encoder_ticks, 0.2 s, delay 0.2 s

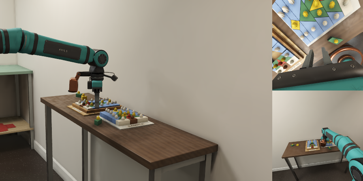R joints -19 5 97 0 77 -148, 672 210 77, 0 1 -100, -23 -97 -1, 28. Camera 312 -1240 437, 35 92 -19, 93 -36 3
1833,2106,3156,2052,2926,362,28

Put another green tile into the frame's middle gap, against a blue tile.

1904,2074,3202,2052,2914,366,28
